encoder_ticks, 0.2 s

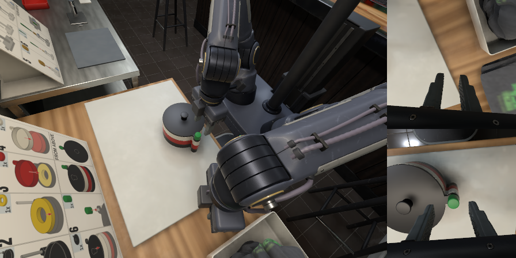R joints -25 33 19 97 -27 68 57, 387 18 164, 0 0 -100, 0 100 0, 50. L joints -5 26 -1 80 -20 77 -18, 509 244 201, 0 0 -100, 46 89 0, 22. Torso joints 477. Base. Camera 641 274 631, -38 -44 -81, -86 49 13
1758,2419,2267,3156,1742,2824,2693,50,1990,2342,2038,2958,1820,2919,1846,22,477,0,0,2048

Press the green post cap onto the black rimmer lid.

1741,2338,2288,3191,1780,2873,2704,50,1990,2342,2038,2958,1820,2919,1847,22,477,0,0,2048
